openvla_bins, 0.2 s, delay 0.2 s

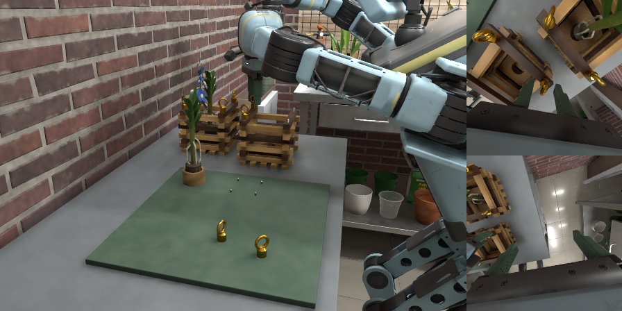R 125 -365 1332, 0 93 36, 29 -35 89, 110. L 64 -170 1180, 0 93 36, -28 -35 89, 40. Base. Camera 433, 0 -93 -36

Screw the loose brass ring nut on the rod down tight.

128 128 128 128 128 128 255 128 128 128 128 42 95 92 128 128 128
